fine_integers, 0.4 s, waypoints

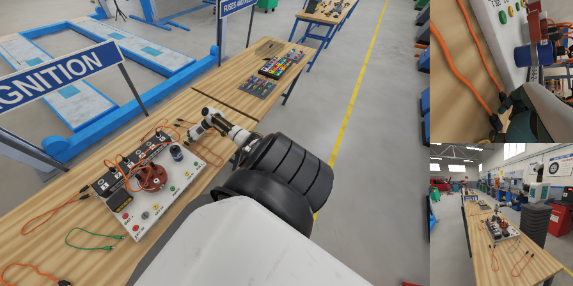R 471 -403 18, 57 -2 -82, 3 100 0, 17, tips 15 25 125, 15 69 125, 6 44 75, -10 40 66, -21 39 60. Base. Head -52 55. Camera 35 -63 736, 35 -45 -82, -79 -61 0
47135,-40282,1792,350,25303,-138,1693,1504,2456,12461,1538,6933,12525,611,4364,7455,-1013,4035,6614,-2130,3893,5969,0,0,0,-9127,9612

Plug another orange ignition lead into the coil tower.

47189,-40314,1445,358,25308,-156,1641,1496,2471,12459,1470,6843,12527,603,4362,7463,-1020,3990,6584,-2099,3884,5975,2,-6,0,-9124,9612
